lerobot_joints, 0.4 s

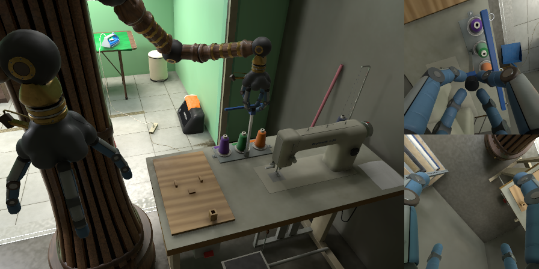R joints 23 85 -83 96 85 -97 -18, 678 -2 553, 0 0 -100, 0 100 0, 195, tips 0 -110 179, 109 0 179, 0 109 179, -109 0 179. L joints -53 -44 102 101 45 -105 -19, 228 794 310, 1 1 -100, -95 -32 -1, 35, tips 0 27 179, 27 0 179, 0 -27 179, -27 0 179. Torso joints 660. Base. Camera 1165 37 1010, -71 37 -60, 45 89 3
{"right_j1.pos": 23.5, "right_j2.pos": 84.6, "right_j3.pos": -83.4, "right_j4.pos": 95.7, "right_j5.pos": 85.1, "right_j6.pos": -97.1, "right_j7.pos": -18.5, "right_grip.pos": 100, "right_thumb_x.pos": 0.0, "right_thumb_y.pos": -109.6, "right_thumb_z.pos": 178.9, "right_index_x.pos": 109.4, "right_index_y.pos": 0.0, "right_index_z.pos": 179.0, "right_middle_x.pos": 0.0, "right_middle_y.pos": 109.4, "right_middle_z.pos": 179.0, "right_ring_x.pos": -109.4, "right_ring_y.pos": 0.0, "right_ring_z.pos": 179.0, "left_j1.pos": -52.7, "left_j2.pos": -43.6, "left_j3.pos": 101.8, "left_j4.pos": 100.9, "left_j5.pos": 44.6, "left_j6.pos": -105.1, "left_j7.pos": -19.3, "left_grip.pos": 18, "left_thumb_x.pos": 0.0, "left_thumb_y.pos": 27.3, "left_thumb_z.pos": 178.9, "left_index_x.pos": 27.0, "left_index_y.pos": 0.4, "left_index_z.pos": 179.1, "left_middle_x.pos": 0.3, "left_middle_y.pos": -27.3, "left_middle_z.pos": 178.6, "left_ring_x.pos": -27.2, "left_ring_y.pos": -0.1, "left_ring_z.pos": 178.7, "t1.pos": 659.9, "forward.pos": 0.0, "left.pos": 0.0, "turn_left.pos": 0.0}

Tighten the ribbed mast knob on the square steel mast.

{"right_j1.pos": 23.5, "right_j2.pos": 84.6, "right_j3.pos": -83.4, "right_j4.pos": 95.7, "right_j5.pos": 85.2, "right_j6.pos": -97.1, "right_j7.pos": -18.4, "right_grip.pos": 100, "right_thumb_x.pos": 0.0, "right_thumb_y.pos": -109.6, "right_thumb_z.pos": 178.9, "right_index_x.pos": 109.4, "right_index_y.pos": 0.0, "right_index_z.pos": 179.0, "right_middle_x.pos": 0.0, "right_middle_y.pos": 109.4, "right_middle_z.pos": 179.0, "right_ring_x.pos": -109.4, "right_ring_y.pos": 0.0, "right_ring_z.pos": 179.0, "left_j1.pos": -56.7, "left_j2.pos": -35.6, "left_j3.pos": 112.4, "left_j4.pos": 100.8, "left_j5.pos": 35.2, "left_j6.pos": -111.0, "left_j7.pos": 23.1, "left_grip.pos": 18, "left_thumb_x.pos": 0.0, "left_thumb_y.pos": 27.3, "left_thumb_z.pos": 178.9, "left_index_x.pos": 27.8, "left_index_y.pos": 0.4, "left_index_z.pos": 179.4, "left_middle_x.pos": 0.3, "left_middle_y.pos": -27.8, "left_middle_z.pos": 178.9, "left_ring_x.pos": -27.1, "left_ring_y.pos": -0.1, "left_ring_z.pos": 178.7, "t1.pos": 659.6, "forward.pos": 0.0, "left.pos": -0.1, "turn_left.pos": 0.0}
